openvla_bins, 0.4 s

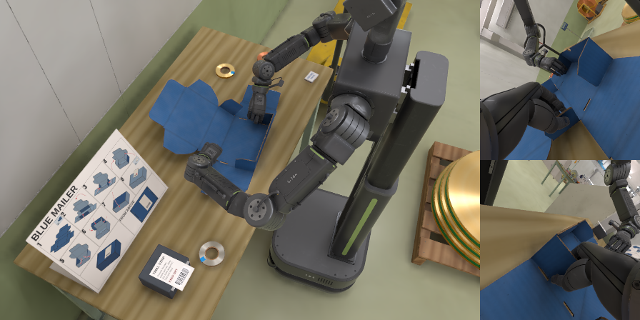R 72 -157 1668, -11 58 80, -9 80 -59, 0, tips 13 34 104, 19 44 106, 3 43 104, -10 35 101, -23 40 92. L -96 -8 1520, -12 19 97, -55 80 -23, 3, tips 13 -31 104, 18 -47 106, 3 -46 106, -11 -46 103, -23 -47 92. Base. Camera 1328, 1 -55 -83

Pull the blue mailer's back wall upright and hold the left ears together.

128 128 128 128 128 128 0 128 128 128 128 128 128 128 128 128 128 128 128 128 128 128 134 120 130 106 108 131 1 130 117 124 127 134 125 128 130 126 128 132 128 128 132 127 128 128 128
